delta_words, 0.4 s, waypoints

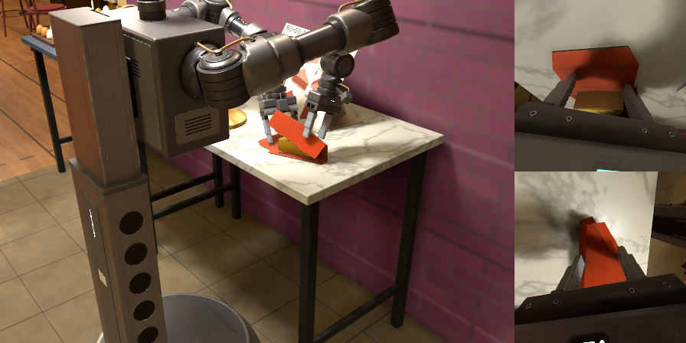R 155 623 1436, -29 94 -18, -70 -33 -63, 58. L 70 680 1546, 15 91 -40, 94 0 35, 79. Base. Camera 1497, -1 46 89, 100 2 0

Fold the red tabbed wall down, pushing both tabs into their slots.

R right 2 down 12 near 2 tipaway 6 cw 1 tipright 9 open 1 L right 1 down 8 tipaway 0 open 1 B500500500
